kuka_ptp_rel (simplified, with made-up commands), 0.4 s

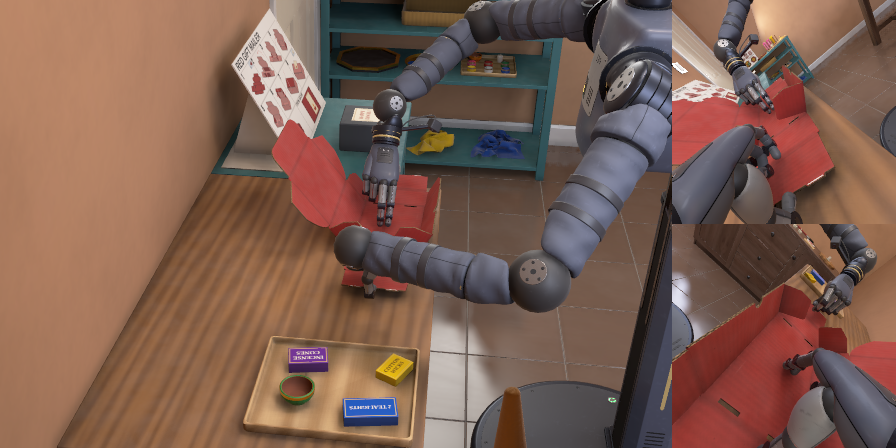R joints 70 41 -101 88 111 -39 -65, 497 -107 815, 6 3 -100, -5 100 2, 96, tips 16 -10 123, 23 105 125, 6 104 125, -10 40 66, -22 39 60. L joints 31 40 -40 80 99 -72 -79, 491 178 818, -1 -23 -97, 3 97 -23, 28, tips 16 -17 107, 16 -76 108, 6 -44 74, -10 -40 66, -21 -39 60. Torso joints 729. Base. Camera 361 1552 1763, 13 -85 -51, -99 -15 0

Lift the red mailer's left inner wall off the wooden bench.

R: PTP_REL {A1 -0.01, A2 -0.02, A3 0.01, A4 -0.05, A5 0.03, A6 -0.02, A7 -0.04}
R: GRIP(83.9)
R: SET_middle({middle_x -0.3, middle_y 0.8, middle_z 1.0})
L: PTP_REL {A1 0.01, A2 0.91, A3 2.27, A4 2.19, A5 5.43, A6 -0.96, A7 0.58}
L: GRIP(26.0)
L: SET_thumb({thumb_x 0.2, thumb_y -1.0, thumb_z -0.3})
